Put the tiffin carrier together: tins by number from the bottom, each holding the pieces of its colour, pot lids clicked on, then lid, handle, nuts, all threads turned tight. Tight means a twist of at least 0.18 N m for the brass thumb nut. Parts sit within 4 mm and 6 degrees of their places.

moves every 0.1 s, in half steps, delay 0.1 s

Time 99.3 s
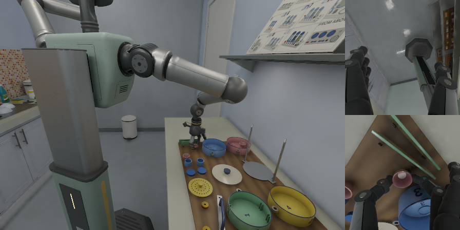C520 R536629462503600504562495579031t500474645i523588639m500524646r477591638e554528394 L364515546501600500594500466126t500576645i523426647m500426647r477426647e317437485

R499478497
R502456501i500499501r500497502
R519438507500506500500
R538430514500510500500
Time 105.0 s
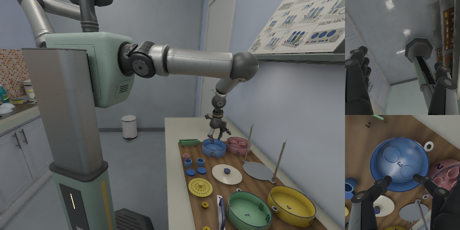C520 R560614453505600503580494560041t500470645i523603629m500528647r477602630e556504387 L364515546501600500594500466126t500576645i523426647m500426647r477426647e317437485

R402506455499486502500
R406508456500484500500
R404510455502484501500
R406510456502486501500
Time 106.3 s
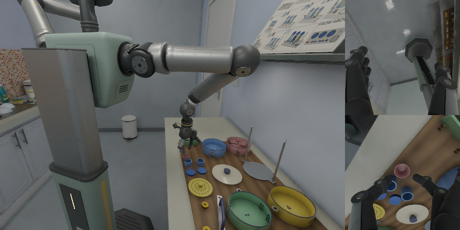C520 R519619435503600504564495576041t500469645i523603629m500528647r477601630e555502384 L364515546501600500594500466126t500576645i523426647m500426647r477426647e317437485

R501500498
R503500499
hold
hold
hold
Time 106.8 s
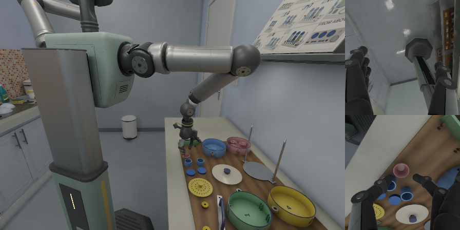C520 R520619435503600504564495576041t500469645i523603629m500528647r477601630e555502384 L364515546501600500594500466126t500576645i523426647m500426647r477426647e317437485

R498520499t500497501m500504500
R498540499
R498544499t500497500
R499534497
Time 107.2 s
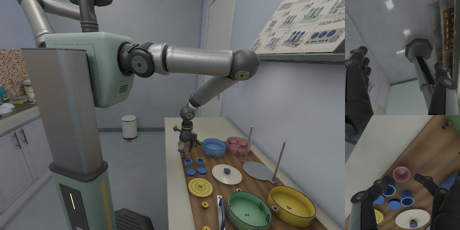C520 R520625435503600504564495577046t500468645i523603629m500531647r477601630e556505385 L363515546501600500594499466126t500576645i523426647m500426647r477426647e317437485

R499518497
hold
hold
R496498498
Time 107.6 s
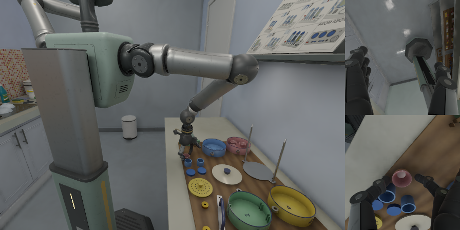C520 R520628435503600504564495577048t500466645i523603629m500532647r477601630e556509386 L363515546501600500594500466126t500576645i523426647m500426647r477426647e317437485

hold
Rt500503500m500496500
R498498499t500507500m500493500
Rt500510500m500489500
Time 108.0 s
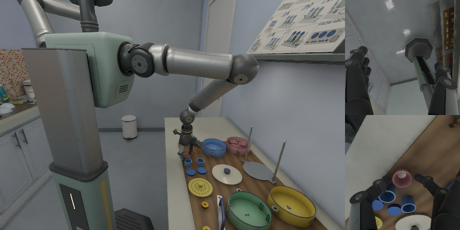C520 R520628435503600504564495577043t500468645i523603629m500529647r477601630e556509386 L364515546501600500594499466126t500576645i523426647m500426647r477426647e317437485

Rt500512500m500489500
Rt500503499i500499501m500494498r500500499
Rt500503499i500496503m500493498r500497502
R498500499i500494505m500493497r500496504
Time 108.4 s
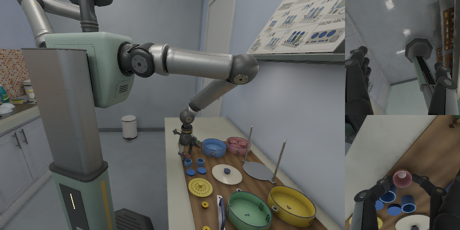C520 R520628435503600504564495577032t500474645i523602630m500524647r477600632e556509386 L363515546501600500594499466126t500576645i523426647m500426647r477426647e317437485

R498488499t500506499i500494505m500492498r500497503
R501470498i500494505
R519454502i500494505r500498501
R543444508
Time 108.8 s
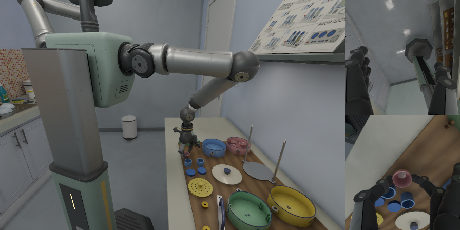C520 R520624435503600504564495577032t500474645i523595635m500523647r477595636e556507385 L364515546501600500594500466126t500576645i523426647m500426647r477426647e317437485

R565446512i500499501
R579456516
R591468518500502500500e491472482
R596478518500506500500
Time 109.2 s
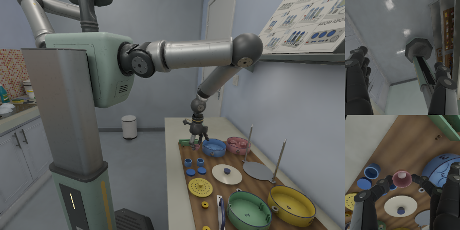C520 R538613439503600504565495576032t500474645i523593637m500523647r477589640e554493381 L363515546501600500594499466126t500576645i523426647m500426647r477426647e317437485

R598486519500508500500
R598490519501508498500
R598492519501510498500
R595494520500514500500
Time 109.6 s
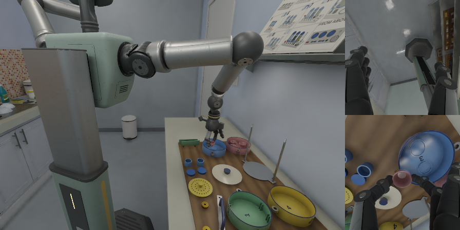C520 R560611444504600504570495571032t500474645i523593637m500523647r477589640e554494381 L364515546501600500594500466126t500576645i523426647m500426647r477426647e317437485

R595498520500518500500
R596500518501522498500
R598500519499524497500
R598502519499526497500
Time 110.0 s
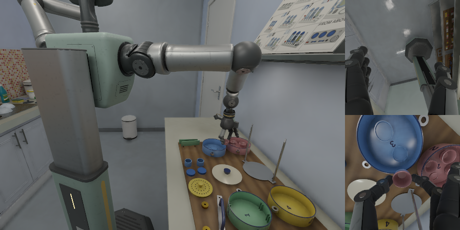C520 R579611448504600503579495561032t500474645i523593637m500523647r477589640e555500384 L364515546501600500594499466126t500576645i523426647m500426647r477426647e317437485

R595508520501528498500
R591510518501528498500
R580510514499524497500
R557508510499518497500
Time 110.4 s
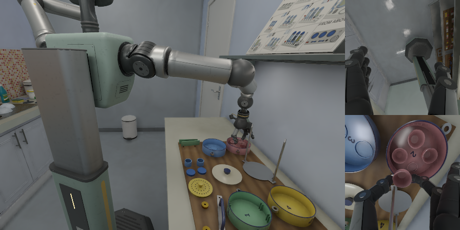C520 R602613453504600502591495542032t500474645i523593637m500523647r477589640e557516396 L364515546501600500594500466126t500576645i523426647m500426647r477426647e317437485

R530502506501512498500
R511498501
hold
hold
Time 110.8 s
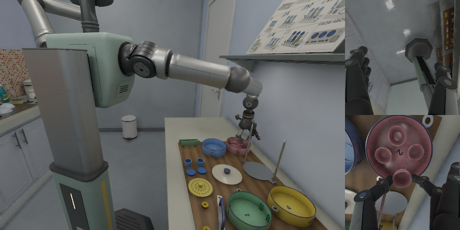C520 R607614454505600503593495537032t500474645i523593637m500523647r477589640e557519400 L364515546501600500594500466126t500576645i523426647m500426647r477426647e317437485

R499496497498500499500
hold
R497498501
R496508498
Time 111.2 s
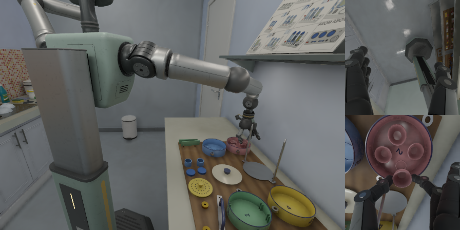C520 R607614454505600502593495537032t500474645i523593637m500523647r477589640e558519400 L364515546501600500594500466126t500576645i523426647m500426647r477426647e317437485

R496528498
R496542498
R499546497
R499538497
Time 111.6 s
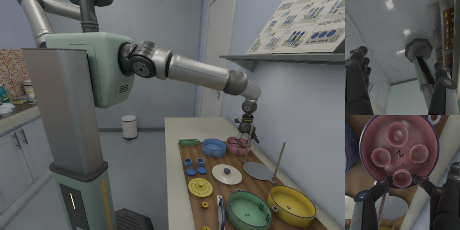C520 R607623454505600502593495537032t500474645i523593637m500523647r477589640e557524403 L364515546501600500594500466126t500576645i523426647m500426647r477426647e317437485

R496526498
R496512498
hold
hold
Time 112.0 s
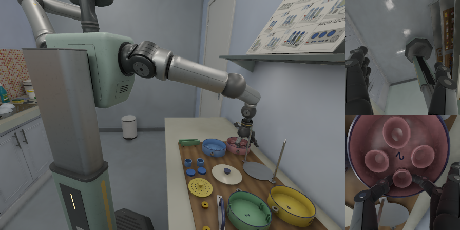C520 R607627454505600502593495537031t500474645i523593637m500523647r477589640e556526403 L364515546501600500594500466126t500576645i523426647m500426647r477426647e317437485

R498500499
hold
R498498499
Rt500503499m500496499r500502499
R498496499t500500499m500499500r500501500
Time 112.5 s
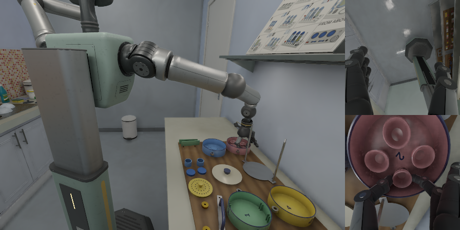C520 R607627454505600502593495537032t500474645i523593637m500523647r477589640e556526404 L364515546501600500594500466126t500576645i523426647m500426647r477426647e317437485

Rt500499500m500501500
Rt500499500
R496496498t500499500m500501500
Rt500498500m500501500
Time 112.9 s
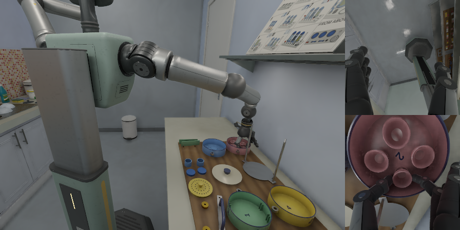C520 R607627454505600502593495537034t500473645i523593637m500525647r477589640e556526404 L364515546501600500594500466126t500576645i523426647m500426647r477426647e317437485

R498486499t500496500m500504500r500501499
R498468499m500503500
R493454496500496500500t500498500i500503498r500506496
R486448493500492500500i500506495r500509493
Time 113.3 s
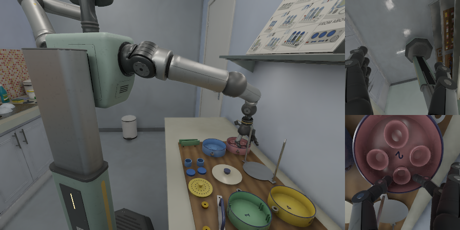C520 R607622454505600502593495537041t500470645i523593637m500528647r477586642e557524403 L364515546501600500594500466126t500576645i523426647m500426647r477426647e317437485

R467454486500476500500t500501500i500507494r500508494
R437470474500452500500i500507494r500510492
R414484462500436500500i500507494r500510492
R404494455500430500500i500507494r500508494
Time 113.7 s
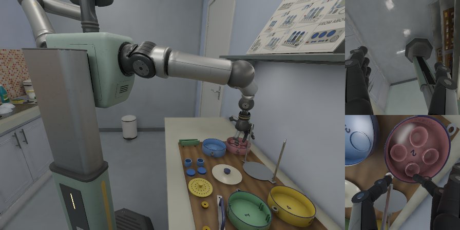C520 R597615450505600503580494560041t500470645i523597634m500528647r477593637e557514393 L364515546501600500594500466126t500576645i523426647m500426647r477426647e317437485

R404500451499428502500i500504496
R405504449498430504500i500503497r500504496
R406504447498432504500i500501499r500504496e485444471
R408504446499434502500e485448477
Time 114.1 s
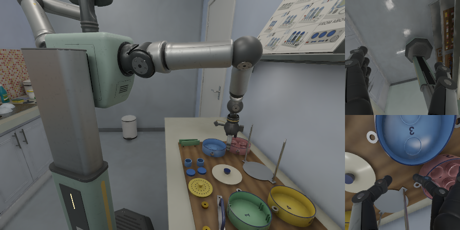C520 R574615437502600504531496595040t500470645i523602629m500528647r477600631e554493382 L364515546501600500594500466126t500576645i523426647m500426647r477426647e317437485

R411502445498432499500e486450484
R407504444497432501500
R410502447497434501500
R409504445498432499500
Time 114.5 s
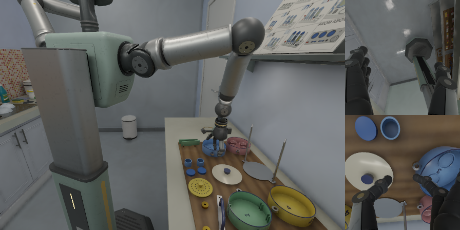C520 R557616427500600503486497599040t500470645i523603629m500528647r477602629e551485379 L364515546501600500594500466126t500576645i523426647m500426647r477426647e317437485

R410504447498432499500
R410504447498434499500
R411506445498436499500
R413512446500442500500
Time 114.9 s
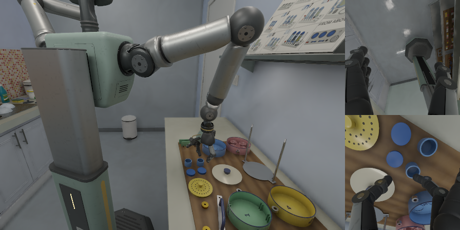C520 R537617415500600501439499580040t500470645i523603629m500528647r477603629e550479379 L364515546501600500594500466126t500576645i523426647m500426647r477426647e317437485

R426520455500456500500
R450524469500478500500
R471520482499492502500
R488510492
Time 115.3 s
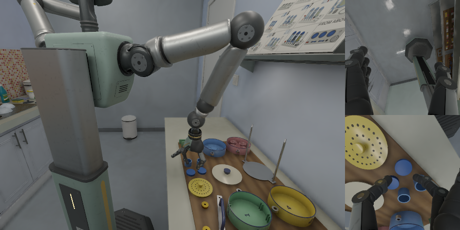C520 R523622406499600501420499561040t500470645i523603629m500528647r477603629e551481379 L363515546501600500594499466126t500576645i523426647m500426647r477426647e317437485

R496502498500500500500
hold
hold
Rt500497500m500503500
Rt500493500m500506500
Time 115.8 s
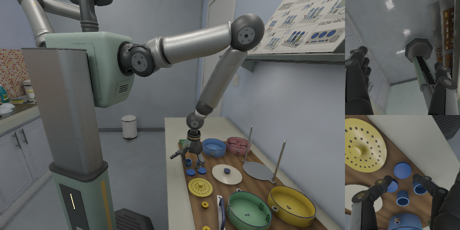C520 R523622406499600501420499560041t500470645i523603629m500529647r477603629e551483380 L363515546501600500594500466126t500576645i523426647m500426647r477426647e317437485

R500516500m500506500
R499534502
R497538501
R498532499
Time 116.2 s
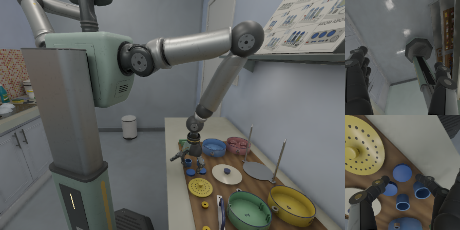C520 R523628406499600501420499560052t500464645i523603629m500534647r477603629e553489380 L364515546501600500594499466126t500576645i523426647m500426647r477426647e317437485

R499518497
hold
hold
hold
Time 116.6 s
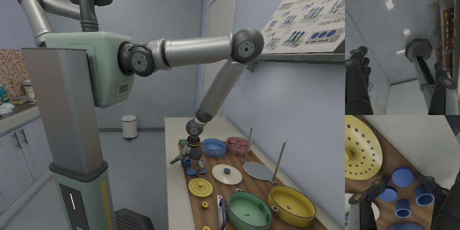C520 R523631406499600501420499560053t500464645i523603629m500534647r477603629e553491381 L363515546501600500594499466126t500576645i523426647m500426647r477426647e317437485

hold
Rt500503500m500497500
Rt500506500m500493500
R497498501t500510500m500490500
Rt500512500m500494500
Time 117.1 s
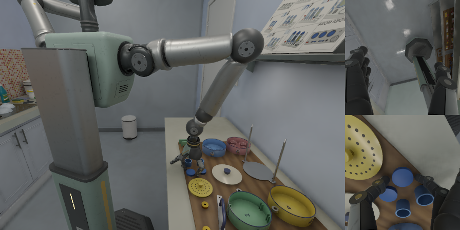C520 R523631406499600501420499560047t500466645i523603629m500531647r477603629e553491380 L364515546501600500594499466126t500576645i523426647m500426647r477426647e317437485

Rt500505500m500494500
Rt500501499i500499501m500494498r500499501
Rt500503498i500496504m500488496r500496504
Ri500494505m500489497r500494505
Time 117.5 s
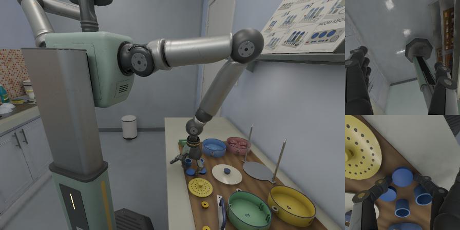C520 R523630406499600501420499560040t500469645i523602630m500527647r477602630e553491381 L364515546501600500594499466126t500576645i523426647m500426647r477426647e317437485

Rt500507499i500493506r500494505
Rt500507499i500494505r500494505
Ri500496503r500494505
Rr500493505
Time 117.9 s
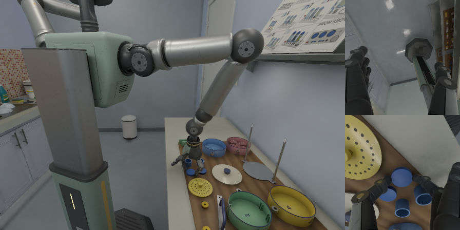C520 R523630406499600501420499560039t500469645i523594637m500526646r477595636e553491381 L364515546501600500594500466126t500576645i523426647m500426647r477426647e317437485

Rr500496503
R498492499
R500474500i500499501r500498501
R501458507r500499500
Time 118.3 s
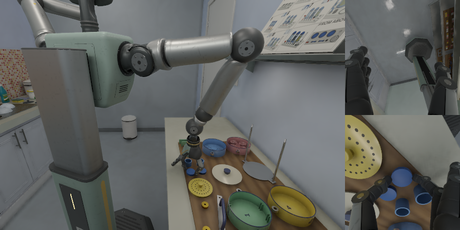C520 R523628406499600501420499560039t500470645i523592638m500526646r477591639e553489380 L364515546501600500594500466126t500576645i523426647m500426647r477426647e317437485

R501446525
R503448548r500497501
R504464569500502500500r500495503
R504482573r500494503
